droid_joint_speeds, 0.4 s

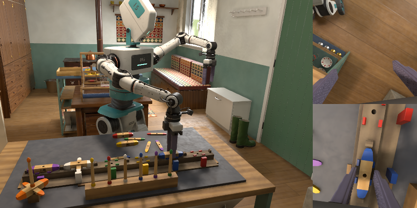R joints 84 30 -95 38 93 -80 137, 621 -360 70, 0 0 -100, 78 -63 0, 40. L joints -30 123 27 95 117 -81 19, 440 419 259, 0 0 -100, 0 100 0, 128. Torso joints 366. Base. Camera 1126 -1214 630, -55 78 -31, 81 58 3

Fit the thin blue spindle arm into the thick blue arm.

[0.18, 0.12, -0.11, 0.24, 0.06, -0.10, 0.10, 0.69, -0.03, -0.03, 0.05, 0.00, -0.03, -0.03, 0.02, 0.00, 0.001, 0.000, 0.000, 0.000]
